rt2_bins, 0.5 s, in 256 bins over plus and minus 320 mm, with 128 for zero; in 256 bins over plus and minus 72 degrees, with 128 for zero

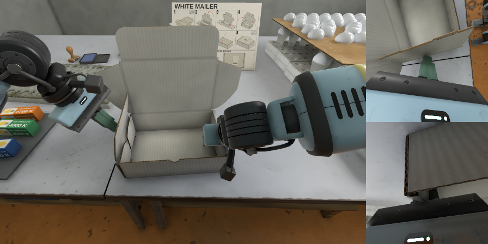R 565 -57 781, 56 10 -82, -17 98 1, 9. L 513 209 854, 19 -38 -90, -90 31 -32, 0. Base. Head 6 44. Camera 243 8 1152, 72 8 -69, 10 -99 0

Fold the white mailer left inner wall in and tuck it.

0 128 128 128 128 128 128 255 125 126 128 141 124 113 162 128 128 128 128 128
